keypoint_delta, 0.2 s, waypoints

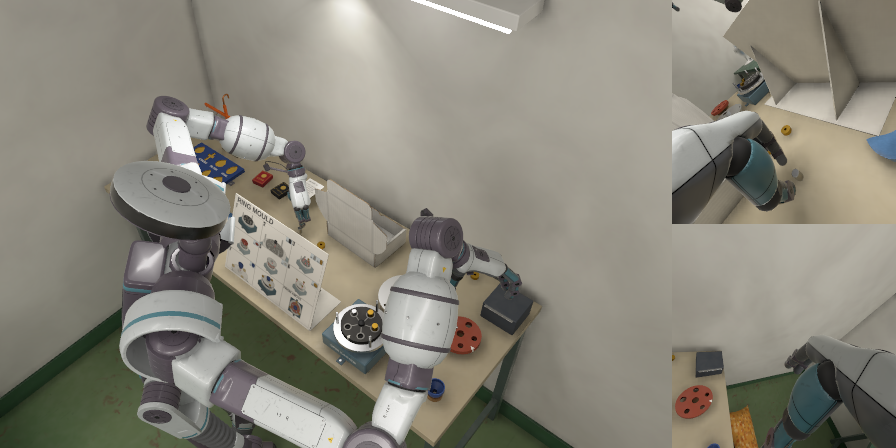R 278 1112 837, 0 100 0, 100 0 7, 119, tips 21 -14 152, 30 130 154, 6 130 155. L -198 1578 1534, -1 100 -1, -33 1 94, 14, tips 21 -34 153, 23 -83 155, 8 -54 93. Base. Camera 2440, -3 72 69, 100 4 0

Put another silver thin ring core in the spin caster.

R500500500t500500500 L501508498501500498498500507t500500500i500500500m500500500 B500500500
